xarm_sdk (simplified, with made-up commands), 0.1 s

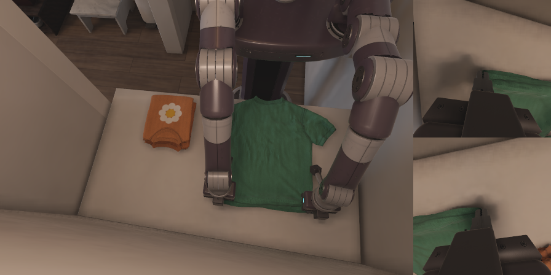R 581 -139 37, 11 0 -99, 1 -100 1, 3. L 580 154 41, 12 1 -99, 4 -100 0, 3. Base. Camera 677 -88 916, -32 -14 -94, -15 98 -9
right.set_servo_cartesian([581.4, -138.6, 37.0, 179.7, -6.5, 0.5])
right.set_gripper_position(25)
left.set_servo_cartesian([579.7, 154.3, 40.7, -179.9, -6.6, 2.4])
left.set_gripper_position(23)
base.move(0.0, 0.0, 0.0)

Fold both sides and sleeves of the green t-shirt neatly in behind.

right.set_servo_cartesian([578.1, -142.8, 51.8, 179.6, -6.4, 0.4])
right.set_gripper_position(38)
left.set_servo_cartesian([578.2, 154.5, 55.0, -179.7, -6.1, 2.0])
left.set_gripper_position(38)
base.move(-0.1, 0.0, 0.0)
